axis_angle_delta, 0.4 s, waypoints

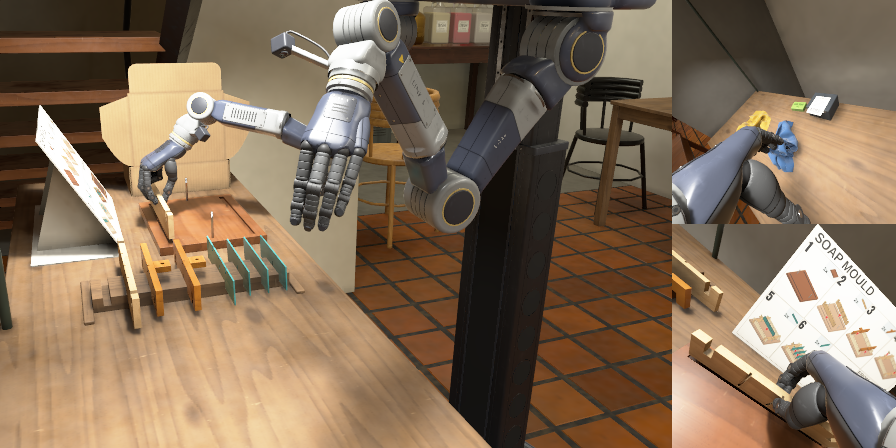R 427 -603 841, 2 -2 -100, 97 -23 3, 6, tips 16 37 124, 23 58 125, 8 58 125, -10 41 58, -20 38 54. L 553 197 1071, 9 -12 -99, -74 -67 2, 96, tips 15 12 123, 21 -106 124, 4 -106 125, -13 -107 122, -28 -104 102. Base. Camera 1014 843 1328, -58 -74 -34, -80 61 3

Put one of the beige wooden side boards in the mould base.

right position: 0.0 0.0 -1.2; gripper: 0.0; thumb: 0.3 2.9 -1.4; index: -0.2 -1.5 -0.7; middle: -0.2 -1.6 -0.8; ring: 0.0 0.0 -0.1; little: 0.1 0.0 0.0
left position: 0.0 0.0 0.0; rotation: -1.00 0.08 0.03 0.1
base: 0.0 0.0 0.0
